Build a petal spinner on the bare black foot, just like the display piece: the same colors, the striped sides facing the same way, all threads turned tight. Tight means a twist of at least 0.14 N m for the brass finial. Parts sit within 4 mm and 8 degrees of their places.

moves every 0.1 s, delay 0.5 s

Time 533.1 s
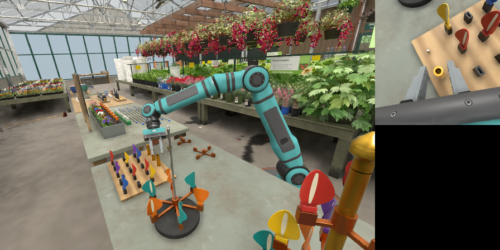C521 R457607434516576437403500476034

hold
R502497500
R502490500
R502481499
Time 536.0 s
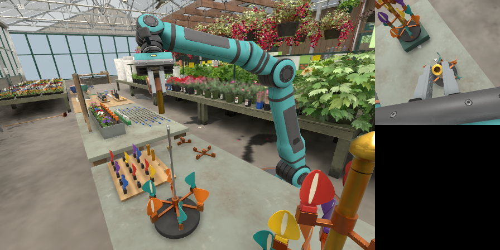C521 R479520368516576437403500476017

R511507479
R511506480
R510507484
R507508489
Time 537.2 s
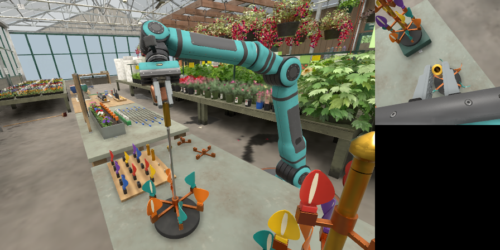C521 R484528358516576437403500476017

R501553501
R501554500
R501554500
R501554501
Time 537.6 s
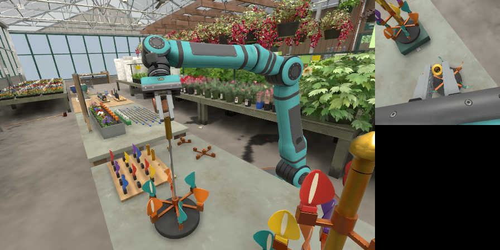C521 R484539358516575436403500476017

R501554501
R501553501
R501547500
R501539501
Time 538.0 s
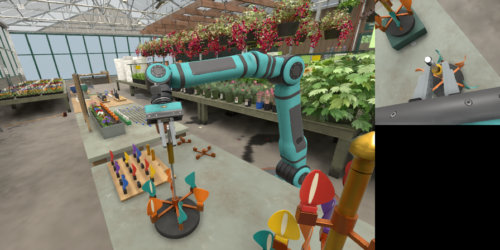C521 R484560358516575436403500476017

R501528501
R501519500
R501509500
hold
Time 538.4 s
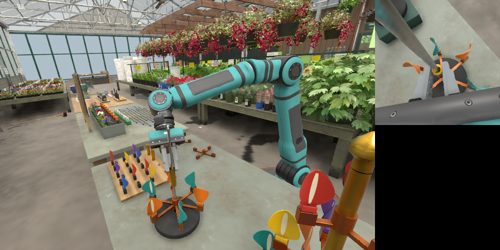C521 R484581358516575436403500476017

hold
R501499500500500500513
hold
hold
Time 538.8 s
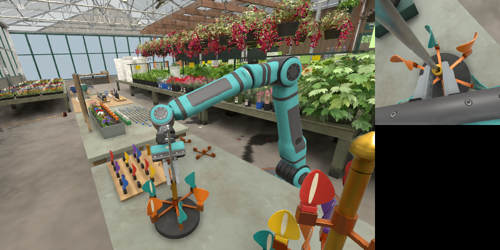C521 R484592358516576437403500476017

hold
R501497502
R500491509
R498484517
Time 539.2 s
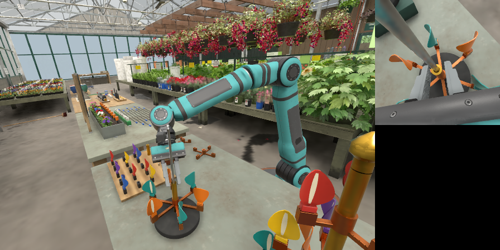C521 R484592358516575436403500476030

R497475522501500501500
R496472523503499502500
R492479525508497503500
R485490530513494504500
R476504539520491507500
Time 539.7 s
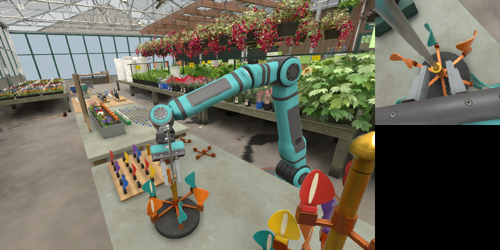C521 R484591360516576436403500476030

R470513548525488510500
R466518553529487513500
R465519555529487514500
R464520554526488514500
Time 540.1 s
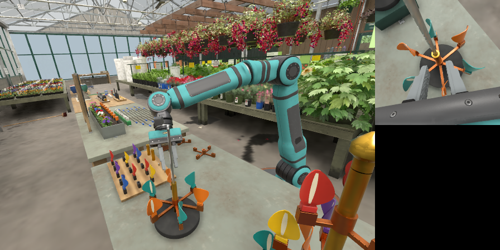C521 R481583369515580442404499473030

R466522550522489513500
R474523538515493509500
R484521525508496505500
R492514512
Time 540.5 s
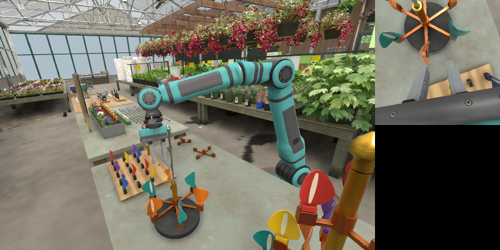C521 R468588387509596472409496458030

R498505505
hold
hold
hold
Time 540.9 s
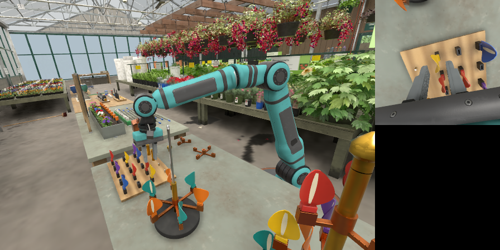C521 R456596403496600496416495446030

R501507500
R502515499
R502526499
R501531500
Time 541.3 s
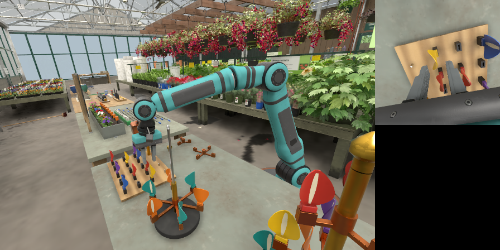C521 R454599405495600497416495445030

R501531501
R501527501
R502520500
R501514500
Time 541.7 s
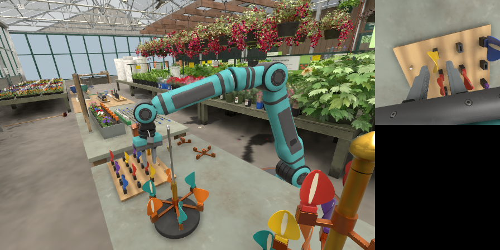C521 R454603405495600497416495445030

R501506500
R501501500500500501470
hold
hold
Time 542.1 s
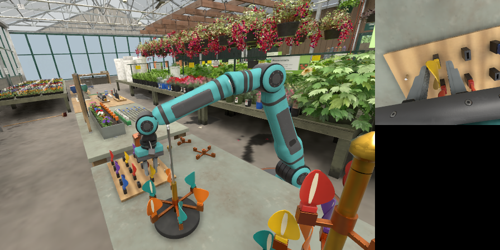C521 R454615405495600497416495445030

hold
R501497500
R501491500
R502483501
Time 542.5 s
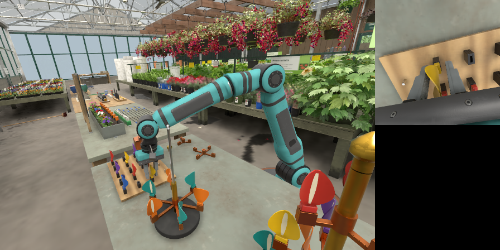C521 R454618405495600497416494445018

R505475503500501500500
R510473507500503500500
R524477518500509500500
R538484530500518500500
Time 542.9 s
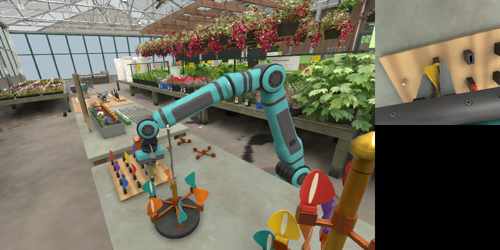C521 R454617405495600497416494445009

R549492539500529500500
R553498542500539500500
R555503543500544499500
R556505544500546499500
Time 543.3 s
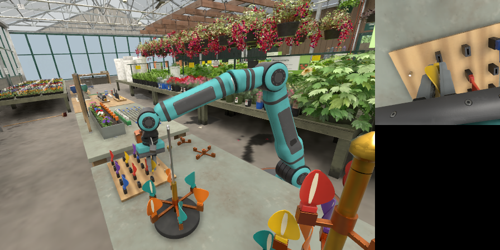C521 R456609407495600497415494448009

R556506544500546499500
R555505544500544499500
R554505542500537499500
R552505540501528499500
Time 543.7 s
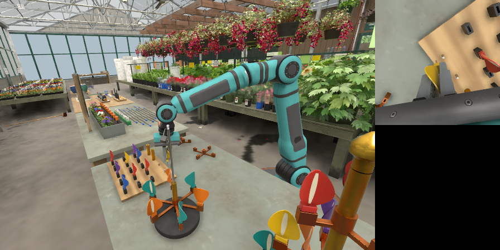C521 R474607422493600499401493486009

R543504533501516499500
R531502524501507500500
R517501513
hold
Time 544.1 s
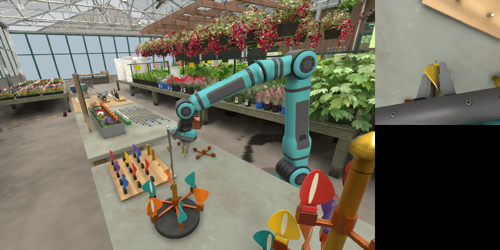C521 R494609439494600502410494544009

hold
hold
hold
R501504501
